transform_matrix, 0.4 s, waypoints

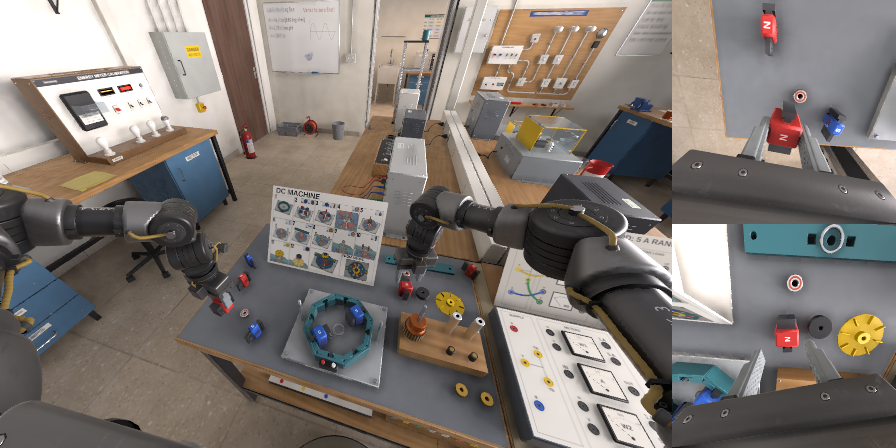R 607 -126 95, 0 1 -100, 25 -97 -1, 56. L 413 405 110, 1 0 -100, -22 -98 0, 38. Base. Camera 134 16 691, 75 15 -65, 19 -98 0
right matrix: 0.969 0.248 0.001 0.607 0.247 -0.969 0.007 -0.126 0.003 -0.006 -1.000 0.095; gripper: 0.056
left matrix: 0.976 -0.217 0.007 0.413 -0.217 -0.976 0.000 0.405 0.007 -0.001 -1.000 0.110; gripper: 0.038
base: 0.000 0.000 0.000

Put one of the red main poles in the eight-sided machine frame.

right matrix: 0.997 0.070 0.009 0.611 0.070 -0.998 0.006 -0.130 0.009 -0.006 -1.000 0.083
left matrix: 0.986 0.167 0.005 0.444 0.167 -0.986 0.004 0.274 0.006 -0.003 -1.000 0.175; gripper: 0.000
